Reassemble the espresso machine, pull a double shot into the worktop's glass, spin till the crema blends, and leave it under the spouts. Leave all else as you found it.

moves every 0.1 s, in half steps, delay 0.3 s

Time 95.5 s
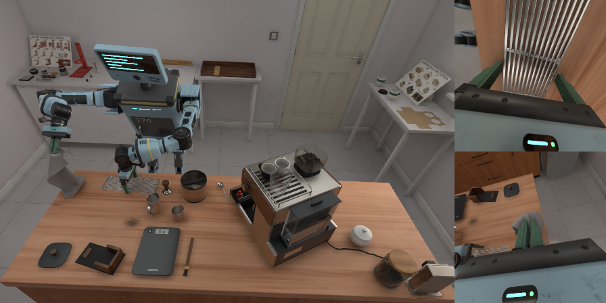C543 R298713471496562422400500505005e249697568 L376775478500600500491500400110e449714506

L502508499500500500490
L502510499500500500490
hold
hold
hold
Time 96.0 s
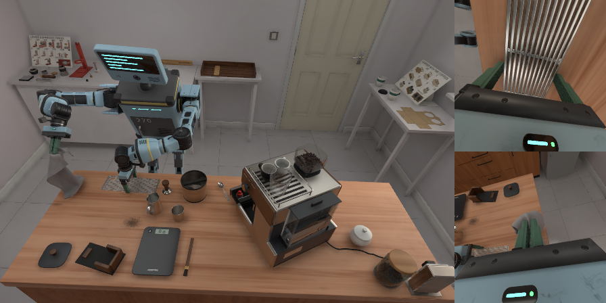C543 R298713471496562422400500505005e249697568 L376775478500600500491500400103e449714506

hold
hold
hold
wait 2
L502496499
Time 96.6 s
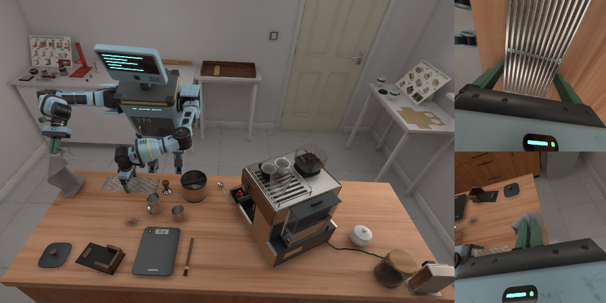C543 R298713471496562421400500505005e249697568 L376775478500600500491500400103e449714506

L501480497500498500500
L496448497
L492420497
L497402490
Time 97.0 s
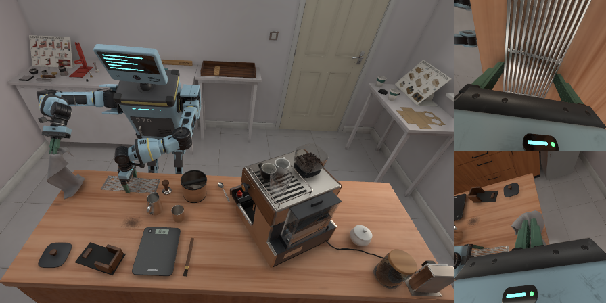C543 R298714471496562422400500505005e249697568 L376775478500600500491500400103e449714506

L511400483
L538410478
L563424479501500502500
L580440481
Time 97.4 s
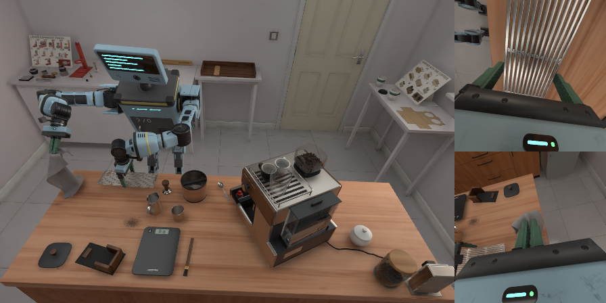C543 R298713471496562421400500505005e249697568 L376760477500600500492500400103e448706506

R503500501 L591452485
R512504501 L599466488
R526510498 L602474488
R551520499 L604482492500500500500
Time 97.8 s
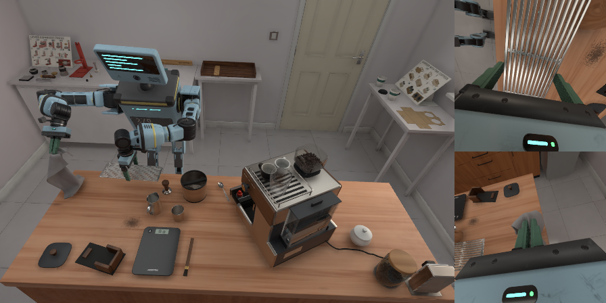C543 R298713470496562421400500505005e249697568 L388743472499600501492500400103e457698507

R571530498 L606488496
R582536498 L605492498
R587540498 L603494499
R580542499e538490438 L597498505
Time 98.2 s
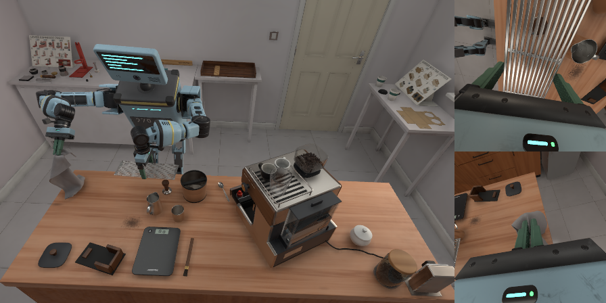C543 R304716470496562422400500504005e250696564 L410737470499600500492500400103e475696510

R573544498 L587500507
R567542499 L563500508
R561544500 L537500506
R554546500 L515502503
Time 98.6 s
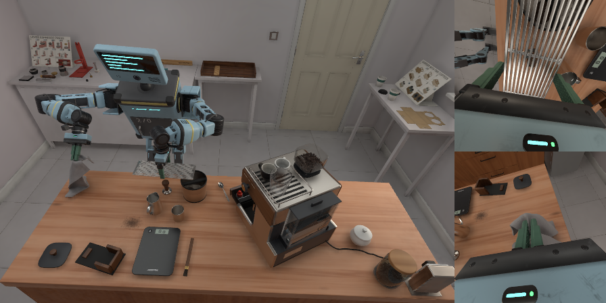C543 R322724470496562422400500505005e258694550 L432736469499600500492500400103e492697517

R549546500
R548544498e542510459
R548544498
R549544500
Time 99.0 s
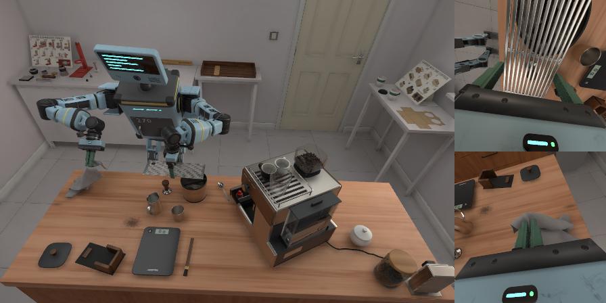C543 R335734469496562422400499505005e266696539 L442737471499600500492500400103e499698521

R549546500
R549544500
R549544500e545520466
R547544499e547520469
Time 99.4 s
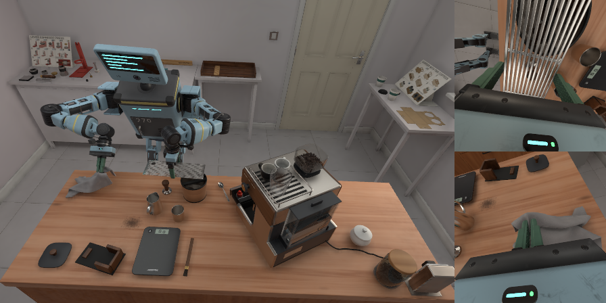C543 R346744469496562422400499505005e275700530 L442737471500600501492501400103e499698521

R548542498e548524471 L501498502
R549542500499500498500e552526474
R546546501
R540542500
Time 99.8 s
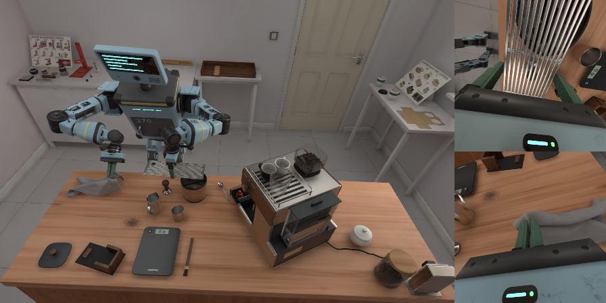C543 R357754468496562422400499505005e285705522 L442737471500600501492501400103e499699521

R536540500
R527534500
R519526502
R511514499
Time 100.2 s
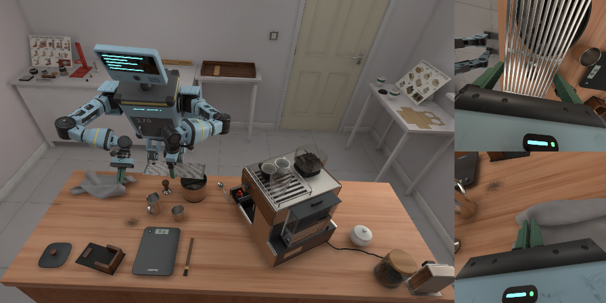C543 R367763468496562422400500505005e295711517 L442737471500600500492500400103e499698521

R504504500
hold
hold
hold
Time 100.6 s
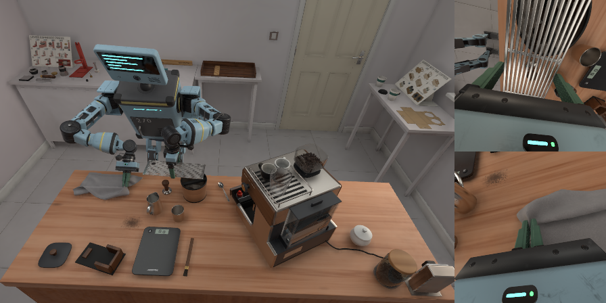C543 R371769468496562422400500505005e300715516 L442737471500600501492500400103e499698521

R500500500500500500540
R500500500500500500540
R498500501500500500540
R498500501500500500539
hold
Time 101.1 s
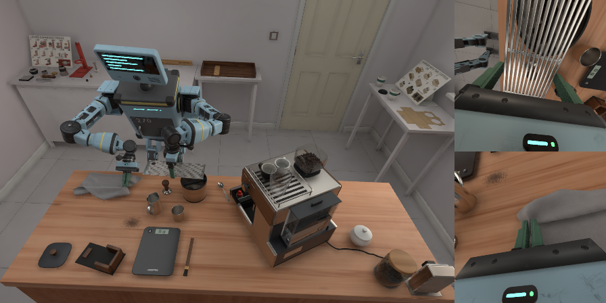C543 R371769468496562422400500505013e300715516 L442737471500600500492500400103e499698521

hold
hold
hold
R501494502 L499498507
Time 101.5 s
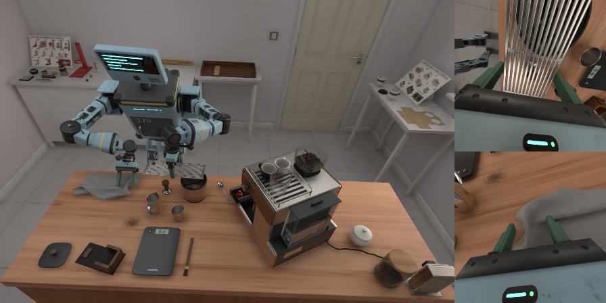C543 R371769468496562422400500505066e300715516 L442737471500600501492500400103e499698521

R502482504 L499498516
R502462508500500500503e502472499 L502494535
R503440510 L503492559
R510424502500500500528 L504492574
R522418486501496502500 L504492579e536494531
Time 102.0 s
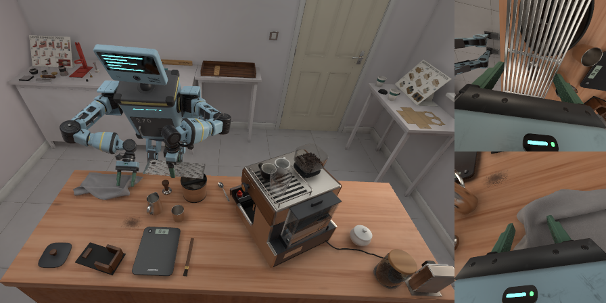C543 R371767468496562422400500505066e300714516 L442737472500600500492500400103e500698521

R536416473501494502527 L504492565e526492525
R543416465500492500500 L502494544e517498516
R549414468500488500500 L501498524e509498509
R551414481500484500500
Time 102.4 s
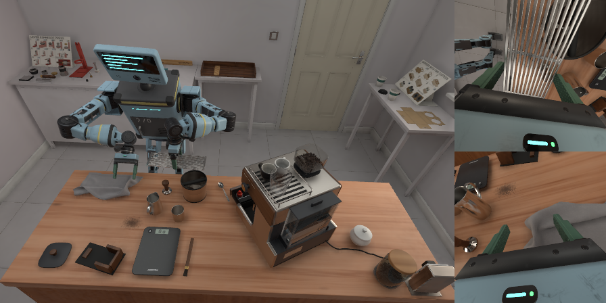C543 R374752468497562422400500504095e300705515 L443735487500600500492500400103e507698527

R560420503500482500500 L499498503500502500500
R572436526498480501500e536462500
R581452535497480499500e547466499
R582464528499484498500
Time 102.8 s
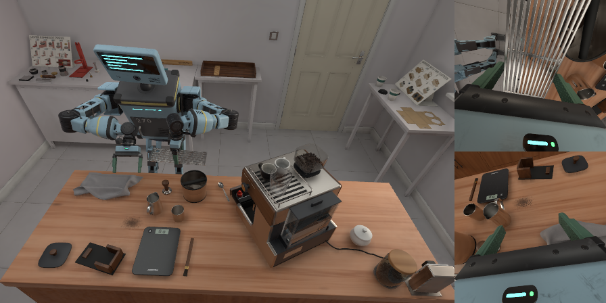C543 R384733462504562422400500495110e307696515 L443735493500600500492500400103e510697530

R567474517500490500500
R545480509500494500500
R524490503500496500500
R510496502
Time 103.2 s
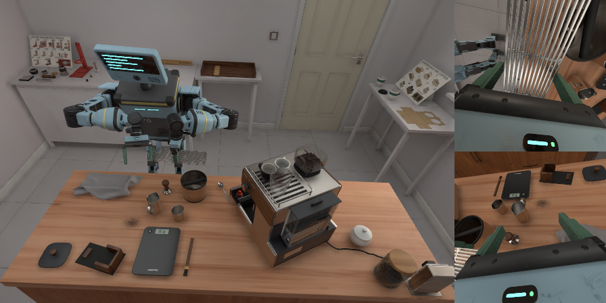C543 R401721467515562423402500481110e317689514 L443735493500600500491500400103e510697530

hold
hold
hold
L500498500 B502502503
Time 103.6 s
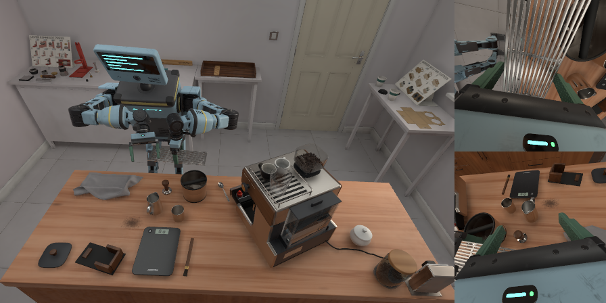C543 R408719469517562423402499478110e322688514 L443735493500600500491500400103e510697530

B508507511
B517514522
B525522534
B532528543
B536532549
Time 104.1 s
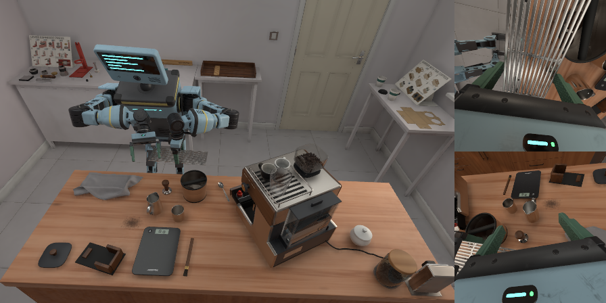C543 R410718468518561423403500477110e324688512 L445734493500600500492500400103e512697530

B538534552
B538535552
B536533549
B532529544
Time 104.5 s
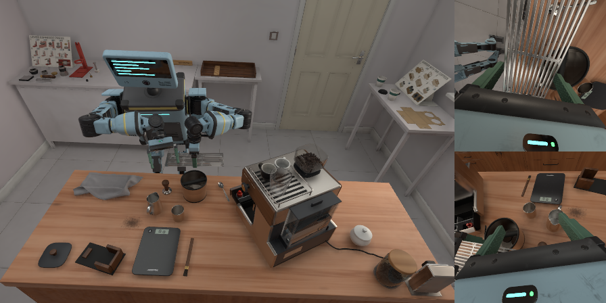C543 R438719457527562426406500465110e347688491 L470735487500600500505500400103e531697532

B526523536
B519516526
B511509515
hold
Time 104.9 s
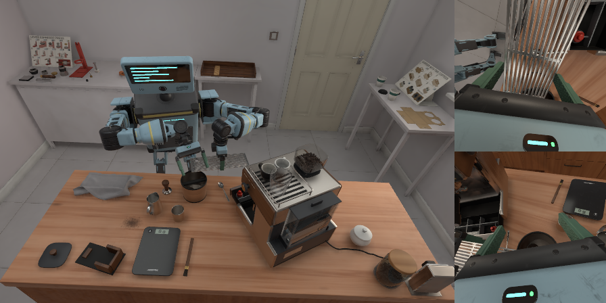C543 R475719450538562431413499451110e379688470 L502735484499600500520500402103e555697538

hold
hold
hold
hold
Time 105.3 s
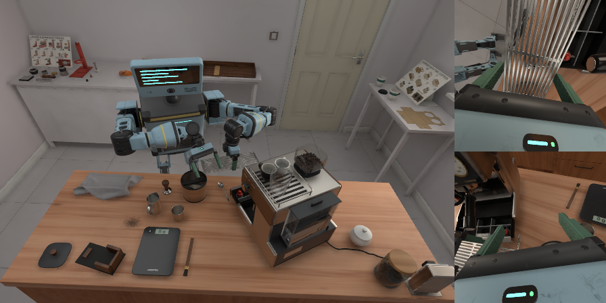C543 R487719449541562433415499447110e391688464 L512735484499600500525500403103e563697541

R513500495500498500500 L509504504
R523500497499494498500 L519508511500498500500
R531514513496486497500 L538518521497496499500
R540530529494480496500 L555526528497494499500
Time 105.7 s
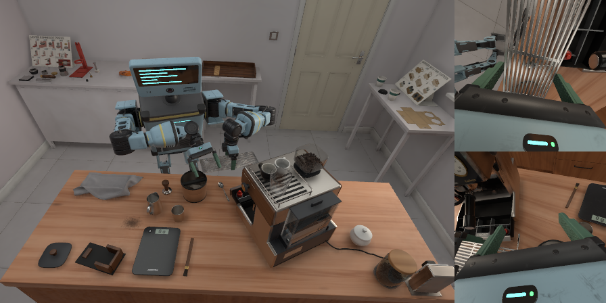C543 R486719449542562433415499447110e390688464 L512735485500600500525500403103e562697541

R558538542495480494500 L572534526497492499500
R575536545495484496500 L582536516496492497500
R584526533496488497500 L586538497495490498500
R582516519498492496500e564510528 L581540474495490498500
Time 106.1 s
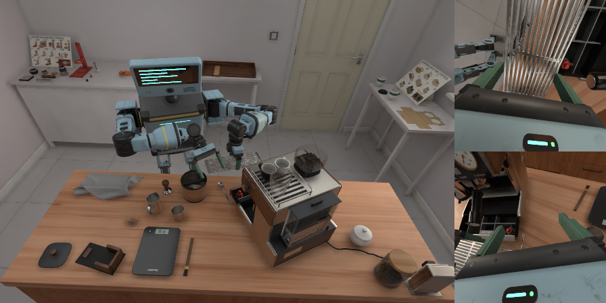C543 R493722452549559436421499439110e393690464 L519739488500600499527499404103e566700549

R559510510499496498500 L571544455495490496500
R534502505499498498500 L559546445495490496500
R514500502 L548544444495492498500e494508476
R504500500 L538542451495494498500
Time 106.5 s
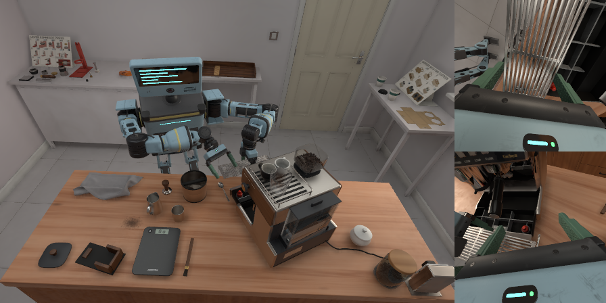C543 R510728459556556439427500432110e407695469 L537747488501600496534496406103e570705559

L525530465496496497500
L513518478
L505506488
hold
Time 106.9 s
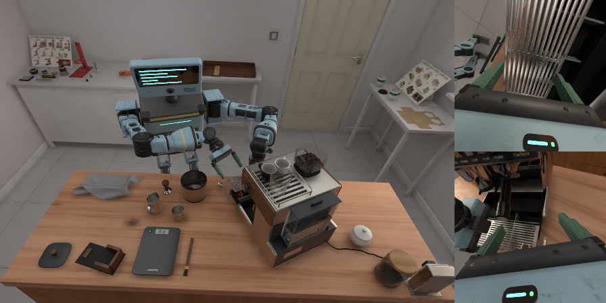C543 R515728459557556440427500431110e411696471 L549758477503600493539492408103e569708555

hold
hold
hold
hold
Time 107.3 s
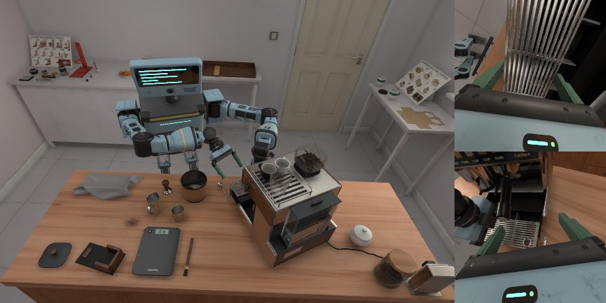C543 R515728459557556440427500431110e411696471 L551760474504600492540491409103e568709553

R497500499 L497498499
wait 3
L499498498
L502496495
L503496492
L503494489
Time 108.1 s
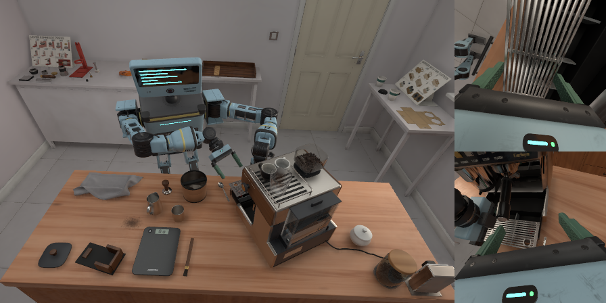C543 R515728459557556440427500431110e410696471 L550760473504600492540491409103e568709553

L503494489497498499500
L503496489
L503496489
L503496489
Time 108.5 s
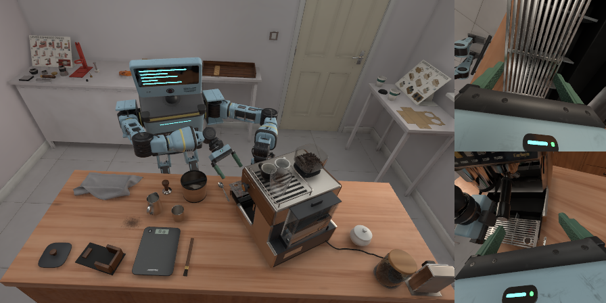C543 R515728459557556440427500431110e410696471 L551760472504600492540492409103e568709551

L503496489
L503496489
L503496489
L504496491
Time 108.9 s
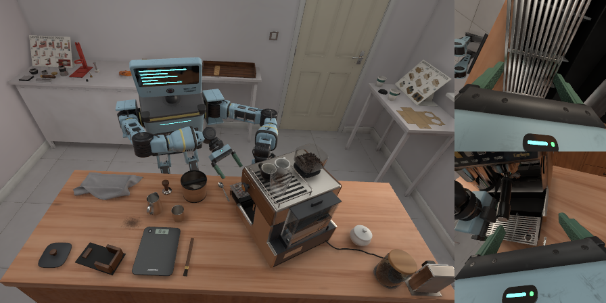C543 R515728459557556440427500431110e410696471 L551759469504600491541490409103e567709550

L504496491
L504498491
L503498489
L503498489
